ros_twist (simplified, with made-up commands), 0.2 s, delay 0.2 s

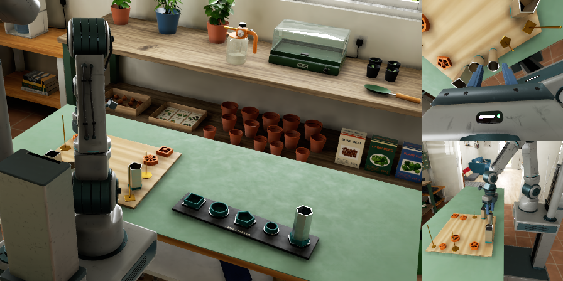R 352 224 155, -1 0 -100, -43 -90 0, 42. Base. Camera -868 -679 1047, 81 32 -49, 40 -91 6

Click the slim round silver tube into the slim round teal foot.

twist: {linear: {x: -0.002, y: 0.001, z: -0.083}, angular: {x: 0.00, y: 0.00, z: 0.00}}
gripper: {position: 0.042}
cmd_vel: {linear: {x: 0.000, y: 0.000}, angular: {z: 0.00}}
